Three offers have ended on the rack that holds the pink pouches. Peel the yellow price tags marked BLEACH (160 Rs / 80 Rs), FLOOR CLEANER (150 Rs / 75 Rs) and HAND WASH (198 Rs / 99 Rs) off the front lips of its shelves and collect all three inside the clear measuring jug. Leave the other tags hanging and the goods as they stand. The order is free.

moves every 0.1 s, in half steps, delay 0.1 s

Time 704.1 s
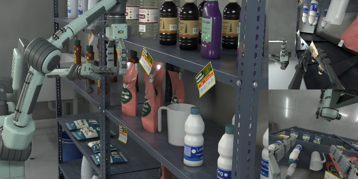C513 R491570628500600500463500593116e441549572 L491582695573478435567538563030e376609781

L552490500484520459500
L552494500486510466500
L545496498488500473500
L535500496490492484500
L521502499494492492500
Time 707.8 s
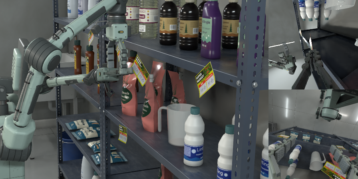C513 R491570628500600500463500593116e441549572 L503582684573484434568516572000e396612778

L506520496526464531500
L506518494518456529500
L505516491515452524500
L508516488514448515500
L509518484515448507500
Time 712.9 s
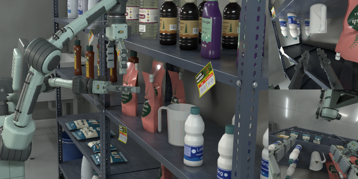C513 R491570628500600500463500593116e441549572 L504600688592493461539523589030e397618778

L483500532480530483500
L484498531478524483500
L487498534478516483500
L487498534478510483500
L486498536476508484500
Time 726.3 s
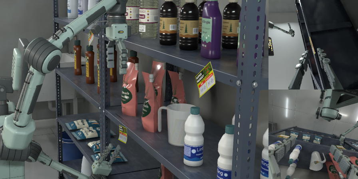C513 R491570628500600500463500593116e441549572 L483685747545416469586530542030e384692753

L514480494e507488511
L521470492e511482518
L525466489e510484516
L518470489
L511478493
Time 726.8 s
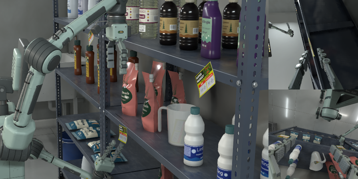C513 R491570628500600500463500593116e441549572 L487679745545416470585530542030e385689756

L506488496
hold
hold
L500500500502500501470
hold
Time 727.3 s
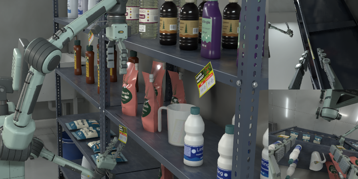C513 R491570628500600500463500593116e441549572 L488676744545416469585531542030e385688757

hold
hold
hold
hold
hold
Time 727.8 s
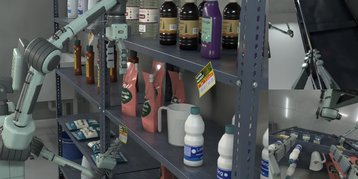C513 R491570628500600500463500593116e441549572 L488675744545416469586530542001e385688757

hold
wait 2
L496502499
L489502496
L475504492
L468500488502500501500
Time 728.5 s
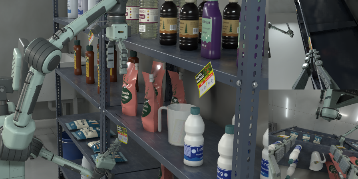C513 R492570628500600500463500593116e441549572 L486676743545416469585531542000e382688758

L472488476508498507500
L479468466518494514500
L494444452528492524500
L508424442534490530500
L517410434538488531500
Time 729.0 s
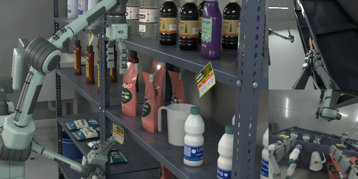C513 R491570628500600500463500593116e441549572 L482667734558429460578535552000e366676768

L520402433540486532500
L521400433539486529500
L520398433538488527500
L520398433536488524500
L520396433534488524500
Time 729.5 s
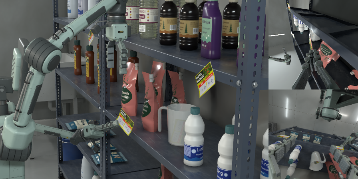C513 R491570628500600500463500593116e441549572 L487640715579465450561532573000e360659777

L520400433532488523500
L521404435531484521500
L524410438527478519500e642514485
L529418442522472517500e667486476
L536422440520466515500
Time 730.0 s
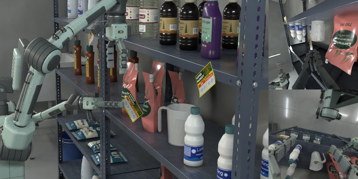C513 R491570628500600500463500593116e441549572 L494615698591497458542519589000e391660774

L541424438521460513500
L544426436521456513500
L539432439517458512500e657368405
L532440445516462509500e612370412
Re500500500 L523456461513472506500e563390434
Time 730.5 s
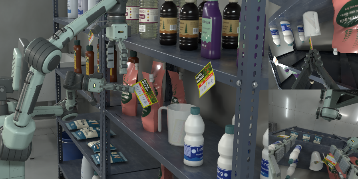C513 R492570628500600500463500593116e441550573 L504596682599513495504505600000e437632752

L516472476507482504500e528420465
L507488490e506456487
Le501492496
hold
hold
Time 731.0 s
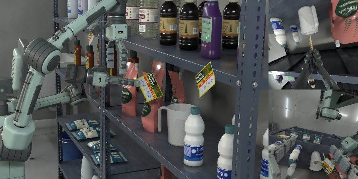C513 R492570628500600500463500593116e441549572 L507591677598516507493500600000e440621748

L513500500501500503500e494482504
L529500501501500504500e491470508
L547498503499500508500e498478499
L564496504499500510500
L580496505498502512500
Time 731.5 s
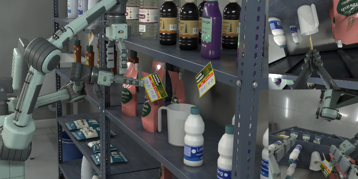C513 R491570628500600500463500593116e441549572 L515591678598520508492500600000e440616747

L589498505500502515500
L584506506498502518500
L576518506499500523500
L562536503499500529500e524496459
L546548502498500533500
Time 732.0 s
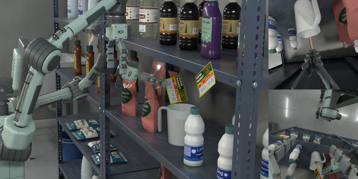C513 R491570628500600500463500593116e441549572 L537593679592538507492500600000e445613738

L529558501497500535500
L518560502497500535500
L512554502497500528500
L506544500499502523500
L504530499499500516500
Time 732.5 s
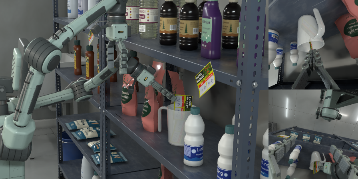C513 R492570628500600500463500593116e441549572 L544608680576564506493500600000e449613731

L503518499499500510510
L500508500500500506500
hold
L500500500500500500500
hold
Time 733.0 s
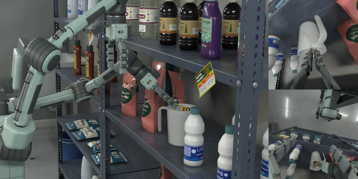C513 R491570628500600500463500593116e441549572 L544612680571570505493500600015e449612729

hold
hold
hold
L492494499500500494500
L482486498502500488500
L461478496502500480500
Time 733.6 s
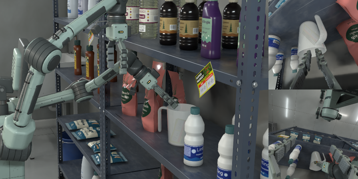C513 R492570628500600500463500593116e441549572 L543611679574567505493500600016e449613731

L443474494501500471540e481522546
L421470491502500463540e473528557
L405470488503500459540e473524552
L394476483502500461540
L392482478502500467540
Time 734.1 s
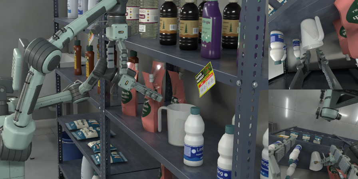C513 R491570628500600500463500593116e441549572 L523603677591540506493500600033e442619745

L400488476501500477531e481476521
L418492476500500485500e479444512
L441496481502498494500e484438505
L464498486e487448500
L483502494e492472499
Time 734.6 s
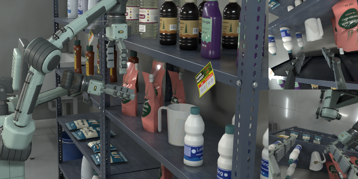C513 R491570628500600500463500593116e441549572 L500601671597524507493500600070e437608749

Le496488501
hold
hold
hold
hold
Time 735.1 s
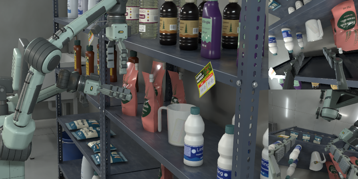C513 R491570628500600500463500593116e441549572 L499601671597525507493500600070e436606749

hold
hold
hold
hold
hold
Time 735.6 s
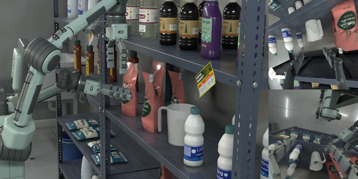C513 R491570628500600500463500593116e441549572 L499601671597525507493500600070e436606749

hold
hold
hold
hold
hold
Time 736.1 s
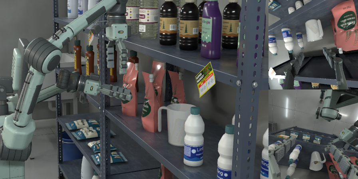C513 R491570628500600500463500593116e441549572 L499601671597525507493500600070e436606749

done
